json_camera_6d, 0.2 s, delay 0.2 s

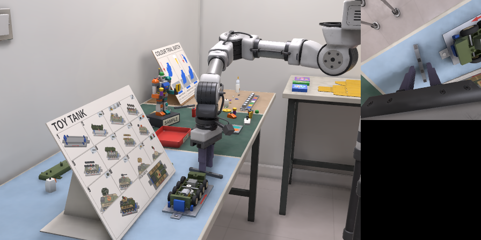R 77 137 1270, -1 96 28, -55 23 -80, 30. Base. Camera 520, 1 -96 -28
{"arm": {"position": [0.077, 0.137, 1.270], "rotation": [0.835, 0.158, -0.526, -0.550, 0.231, -0.803], "gripper": 0.030}, "base": [0.000, 0.000, 0.000]}

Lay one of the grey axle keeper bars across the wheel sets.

{"arm": {"position": [0.077, 0.149, 1.274], "rotation": [0.835, 0.159, -0.526, -0.550, 0.230, -0.803], "gripper": 0.030}, "base": [0.000, 0.000, 0.000]}
